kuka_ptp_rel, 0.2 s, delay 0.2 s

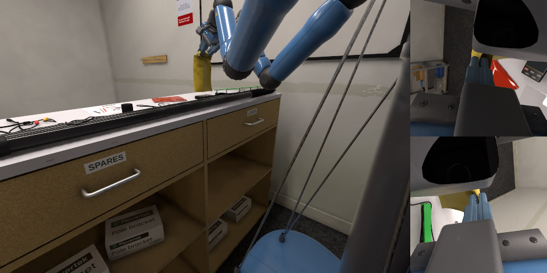R joints 12 38 116 28 -108 -90, 652 -237 1126, 70 31 -64, 67 1 74, 3. L joints -40 50 91 -19 -94 -64, 651 -170 1130, 73 -20 -66, -67 0 -74, 3. Torso joints 598. Camera -40 567 1041, 64 -69 -34, -74 -67 -2

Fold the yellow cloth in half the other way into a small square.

R: PTP_REL {A1 -0.73, A2 1.37, A3 -5.99, A4 -1.13, A5 2.35, A6 -0.93}
R: GRIP(0.0)
L: PTP_REL {A1 1.80, A2 1.65, A3 -5.90, A4 2.22, A5 2.70, A6 0.18}
L: GRIP(0.0)
